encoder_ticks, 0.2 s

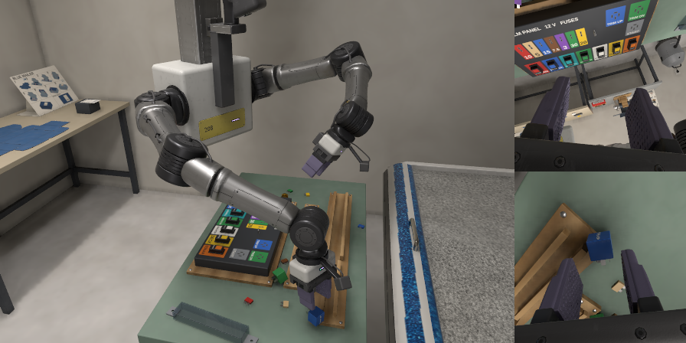R joints 90 26 -115 54 -78 63 32, 705 -274 73, 13 0 -99, -9 -100 -1, 42. L joints 110 13 -118 80 -27 65 57, 513 -40 242, -39 -45 -80, 29 -89 35, 58. Torso joints 359. Base. Camera 1082 -817 705, -64 63 -44, 71 70 -2
3077,2348,737,2663,1161,2769,2407,42,3300,2194,706,2963,1741,2788,2692,58,359,0,0,2048

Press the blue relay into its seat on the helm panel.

3078,2351,736,2667,1160,2768,2409,42,3300,2194,707,2963,1741,2788,2691,58,359,0,0,2048
